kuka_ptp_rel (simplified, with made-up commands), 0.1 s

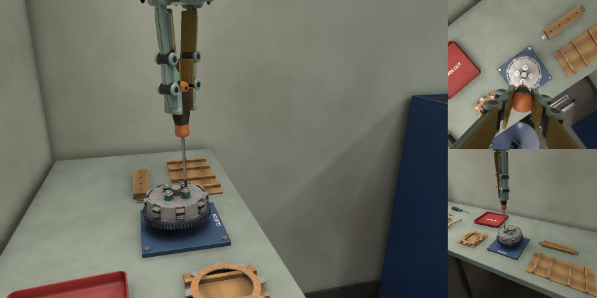R joints 1 30 102 0 47 3, 776 -11 277, 0 0 -100, -6 -100 0, 31. Torso joints 153. Base. Camera 429 524 395, 42 -85 -32, -90 -44 0

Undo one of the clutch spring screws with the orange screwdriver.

PTP_REL {A1 -0.01, A2 0.00, A3 0.02, A4 -0.07, A5 -0.05, A6 8.91}
GRIP(21.4)
